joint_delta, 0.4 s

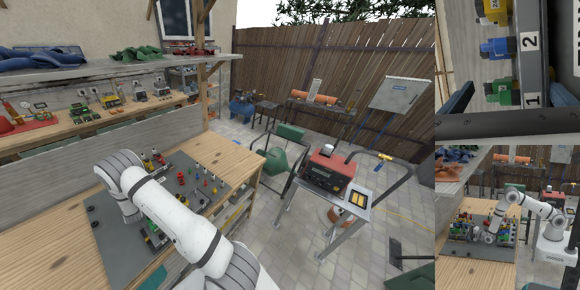R joints -23 58 107 29 -78 83, 734 171 90, 99 -10 2, 2 0 -100, 109. Torso joints 540. Base. Camera -6 98 728, 65 -49 -58, -60 -80 0

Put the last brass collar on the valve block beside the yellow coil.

R477500495579503476501 B500500500
